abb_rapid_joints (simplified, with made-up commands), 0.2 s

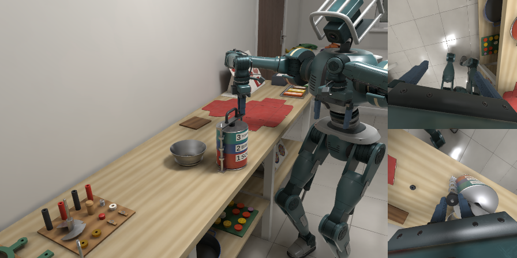R joints 100 49 -87 108 -80 98 -95, 429 -201 1031, 0 0 -100, 42 91 0, 27. L joints 104 49 -80 130 -69 100 -97, 314 161 1061, 0 0 -100, 0 -100 0, 110. Torso joints 380. Base. Camera 1310 793 1526, -49 -77 -40, -83 55 -5
T_ROB_R: MoveAbsJ [99.6,48.6,-86.5,108.2,-80.4,98.3,-94.6], v10, fine, tool0;
T_ROB_R: g_MoveTo 27.4;
T_ROB_L: MoveAbsJ [103.9,49.3,-79.7,129.8,-69.4,99.8,-96.8], v10, fine, tool0;
T_ROB_L: g_MoveTo 110.0;
Set_torso [380.1];
Set_base [0.0,0.0,0.0];

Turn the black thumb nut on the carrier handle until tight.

T_ROB_R: MoveAbsJ [101.0,48.7,-88.3,108.3,-79.7,97.3,-68.3], v40, fine, tool0;
T_ROB_R: g_MoveTo 23.9;
T_ROB_L: MoveAbsJ [103.9,49.3,-79.7,129.9,-69.5,99.7,-96.8], v10, fine, tool0;
Set_base [0.2,0.1,0.0];
